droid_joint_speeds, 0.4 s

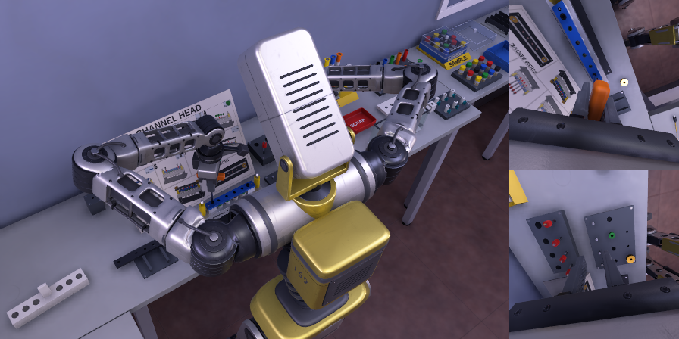R joints 98 64 -108 111 -90 79 -45, 407 -288 172, 0 0 -100, -100 -3 0, 27. L joints 101 29 -104 119 95 -78 140, 346 68 200, 0 0 -100, -78 62 0, 15. Torso joints 467. Base. Camera -383 428 1216, 54 -37 -76, -53 -84 3

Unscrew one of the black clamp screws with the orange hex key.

[0.00, 0.00, 0.00, 0.00, 0.00, 0.00, 0.00, 0.75, -0.05, 0.03, 0.05, 0.02, -0.03, -0.04, -2.20, 1.00, 0.001, 0.000, 0.000, 0.000]
